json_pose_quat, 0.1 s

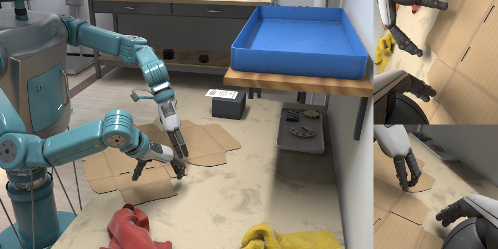R 620 -242 39, -18 25 -95, 87 48 -4, 96, tips 15 -12 123, 21 106 124, 4 106 125. L 623 -59 43, 16 31 -94, -52 83 19, 96, tips 15 12 123, 21 -105 124, 4 -106 125. Base. Camera 932 -1092 621, -23 87 -43, 97 26 -1
{"right": {"position": [0.620, -0.242, 0.039], "rotation": [0.143, -0.504, -0.849, -0.060], "gripper": 0.096, "thumb": [0.015, -0.012, 0.123], "index": [0.021, 0.106, 0.124], "middle": [0.004, 0.106, 0.125]}, "left": {"position": [0.623, -0.059, 0.043], "rotation": [0.121, -0.258, 0.950, 0.131], "gripper": 0.096, "thumb": [0.015, 0.012, 0.123], "index": [0.021, -0.105, 0.124], "middle": [0.004, -0.106, 0.125]}, "base": [0.000, 0.000, 0.000]}

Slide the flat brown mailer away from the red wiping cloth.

{"right": {"position": [0.616, -0.246, 0.020], "rotation": [0.144, -0.501, -0.851, -0.064], "index": [0.021, 0.105, 0.124]}, "left": {"position": [0.623, -0.058, 0.025], "rotation": [0.119, -0.264, 0.948, 0.130], "thumb": [0.016, 0.012, 0.123], "index": [0.022, -0.105, 0.124], "middle": [0.004, -0.107, 0.125]}}
